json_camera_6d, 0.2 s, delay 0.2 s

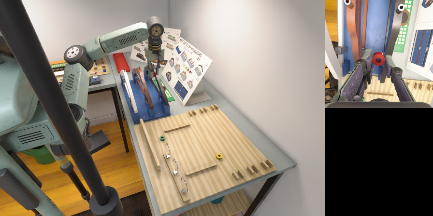R -44 -192 974, -5 65 76, 90 -29 31, 23. Base. Camera 681, -3 -77 -63
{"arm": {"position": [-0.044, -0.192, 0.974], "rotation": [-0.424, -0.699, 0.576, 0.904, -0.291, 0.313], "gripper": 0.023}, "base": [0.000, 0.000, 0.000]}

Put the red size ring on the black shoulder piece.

{"arm": {"position": [-0.049, -0.265, 1.018], "rotation": [-0.333, -0.767, 0.548, 0.941, -0.234, 0.245], "gripper": 0.000}, "base": [0.000, 0.000, 0.000]}
